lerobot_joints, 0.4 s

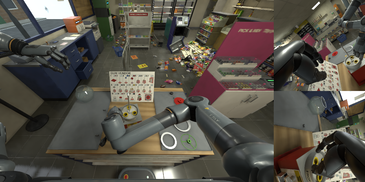R joints 63 22 -91 122 15 -97 64, 397 102 231, 29 -33 -90, 77 64 0, 20, tips 17 21 123, 26 71 124, 6 44 74, -13 40 66. L joints 32 62 17 87 119 -104 -47, 522 363 499, 8 -40 -91, -19 89 -41, 23, tips 17 -27 124, 25 -66 124, 6 -67 124, -13 -40 66. Torso joints 866. Base. Head 0 46. Camera 131 1 742, 70 0 -72, 0 -100 0
{"right_j1.pos": 63.0, "right_j2.pos": 22.1, "right_j3.pos": -90.6, "right_j4.pos": 121.9, "right_j5.pos": 15.1, "right_j6.pos": -96.7, "right_j7.pos": 64.4, "right_grip.pos": 21, "right_thumb_x.pos": 17.2, "right_thumb_y.pos": 21.3, "right_thumb_z.pos": 123.1, "right_index_x.pos": 25.7, "right_index_y.pos": 71.2, "right_index_z.pos": 124.4, "right_middle_x.pos": 5.6, "right_middle_y.pos": 43.8, "right_middle_z.pos": 74.4, "right_ring_x.pos": -13.1, "right_ring_y.pos": 39.9, "right_ring_z.pos": 66.4, "left_j1.pos": 32.4, "left_j2.pos": 62.0, "left_j3.pos": 16.9, "left_j4.pos": 87.0, "left_j5.pos": 119.1, "left_j6.pos": -104.1, "left_j7.pos": -47.0, "left_grip.pos": 24, "left_thumb_x.pos": 16.9, "left_thumb_y.pos": -27.1, "left_thumb_z.pos": 123.9, "left_index_x.pos": 25.3, "left_index_y.pos": -66.2, "left_index_z.pos": 124.4, "left_middle_x.pos": 5.6, "left_middle_y.pos": -66.9, "left_middle_z.pos": 124.4, "left_ring_x.pos": -13.1, "left_ring_y.pos": -40.3, "left_ring_z.pos": 66.5, "t1.pos": 866.1, "forward.pos": 0.0, "left.pos": 0.0, "turn_left.pos": 0.0, "pan.pos": 0.0, "tilt.pos": 45.9}

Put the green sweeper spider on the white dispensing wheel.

{"right_j1.pos": 59.0, "right_j2.pos": 29.2, "right_j3.pos": -89.1, "right_j4.pos": 129.1, "right_j5.pos": 27.1, "right_j6.pos": -98.0, "right_j7.pos": 59.1, "right_grip.pos": 22, "right_thumb_x.pos": 17.2, "right_thumb_y.pos": 20.3, "right_thumb_z.pos": 124.1, "right_index_x.pos": 25.7, "right_index_y.pos": 72.2, "right_index_z.pos": 125.4, "right_middle_x.pos": 5.6, "right_middle_y.pos": 43.8, "right_middle_z.pos": 75.4, "right_ring_x.pos": -13.3, "right_ring_y.pos": 40.1, "right_ring_z.pos": 65.7, "left_j1.pos": 32.4, "left_j2.pos": 62.0, "left_j3.pos": 16.9, "left_j4.pos": 87.1, "left_j5.pos": 119.2, "left_j6.pos": -104.1, "left_j7.pos": -46.9, "left_grip.pos": 25, "left_thumb_x.pos": 16.9, "left_thumb_y.pos": -27.1, "left_thumb_z.pos": 123.9, "left_index_x.pos": 25.6, "left_index_y.pos": -66.5, "left_index_z.pos": 124.3, "left_middle_x.pos": 5.6, "left_middle_y.pos": -67.0, "left_middle_z.pos": 124.4, "left_ring_x.pos": -13.3, "left_ring_y.pos": -40.3, "left_ring_z.pos": 66.0, "t1.pos": 865.6, "forward.pos": 0.0, "left.pos": 0.0, "turn_left.pos": 0.0, "pan.pos": 0.0, "tilt.pos": 45.9}
